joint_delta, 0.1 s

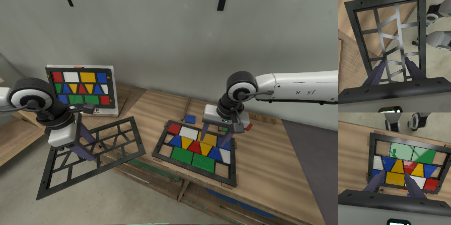R joints 105 45 -110 118 -85 77 -91, 395 -179 82, 0 0 -100, 32 95 0, 69. L joints 108 71 -112 126 -88 83 -11, 356 303 87, 0 0 -100, -91 -43 0, 71. Torso joints 379. Base. Head 0 46. Camera 151 0 500, 70 0 -72, 0 -100 0

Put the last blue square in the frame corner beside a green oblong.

R485442512399519503666500 L502502501501502501499486 B500500500
